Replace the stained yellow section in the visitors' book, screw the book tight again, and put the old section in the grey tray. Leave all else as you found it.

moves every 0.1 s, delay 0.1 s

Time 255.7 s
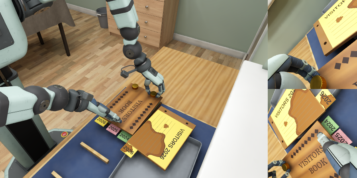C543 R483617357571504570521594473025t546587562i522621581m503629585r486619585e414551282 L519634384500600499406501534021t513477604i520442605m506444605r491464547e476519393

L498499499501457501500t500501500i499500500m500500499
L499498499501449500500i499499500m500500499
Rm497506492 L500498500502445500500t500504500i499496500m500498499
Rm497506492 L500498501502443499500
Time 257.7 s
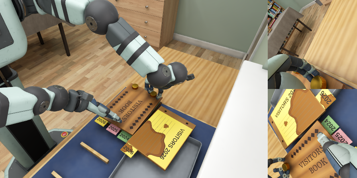C543 R483617357571504570521594474025t546587562i522621581m504628587r486619585e414551282 L519634382500600501556501417031t513483604i520439605m506439605r491466555e475553374

R498503500
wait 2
Rm497506490 L498499500t500497500i500504500m500503501
Rm497506490 L497499500t500495500i500505500m500504501
Rm497506490 Li500506500m500505500
Rm497506489 L498499500t500496500i500501500m500505500
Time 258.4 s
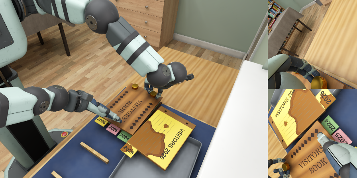C543 R483617357571504570521594474025t546587562i522621581m504628587r486619585e414551282 L519634382500600501556501417025t513480604i520442606m506442606r491466555e475552374

Rm497506488r500499500 L499499500500501500500t500499499i499502499m500502499
Rm497507487r499502497 L499499500500505500500t500495499i499504499m499503499r500500499
Rm497507486 L498500500500524500500t501493498i499506498m499504498r500500497
Rm497509484 L497499500499544500500i499506499
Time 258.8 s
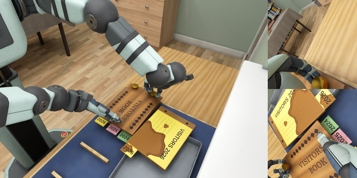C543 R483617357571504570521594474025t546587562i522621581m504628583r486618586e414551282 L519634383500600501550501413022t513478604i520443605m505443605r491466555e475549374

Rm497507490r500503496 L497499500499555500500t500492499i499506499m500505499r500500498
Rm497507492 L497499501499557499500t499491498i499507499m500505499r500500498
L497499501499557499500t499490497r500500498
Rm496506494 L497500501500556500500t499489497i499508498m500505498r500500498e491470503
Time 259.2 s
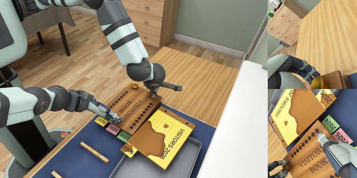C543 R483617357571503570521594474026t546587562i522621581m504629582r485619586e414551282 L518634383500600500473500404020t514477604i520443606m505445605r491466552e473530377

L497500501500556500500r500500498
Rm496506493 L498500501499557500500r500499498
Rm496506493 L498500501499556500500t498491498r500499498
L498500502499554500500
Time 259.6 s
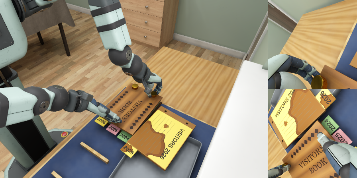C543 R483617357571504570521594474025t546587562i522621581m504629583r486619585e414551282 L518634383500600500406500465020t513475604i520442606m505444605r491465549e472521381

Rm496506493 L498500501500551500500
Rm496506493 L499500501500547500500i499510497r500499499
Rm496506494 L499499501499537500500
L499499501499520500500
